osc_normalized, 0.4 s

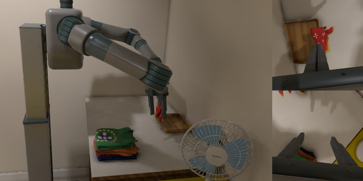R 516 -213 974, 14 -4 -99, 42 -90 9, 80. L 614 10 950, 21 -5 -98, -98 0 -21, 2. Base. Camera 34 -1435 1539, 26 91 -32, 96 -26 5

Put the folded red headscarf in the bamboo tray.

[0.015, -0.003, -0.009, 0.000, 0.000, 0.000, -0.25, 0.014, -0.003, -0.010, 0.000, 0.000, 0.000, 1.00, 0.011, -0.001, 0.000]
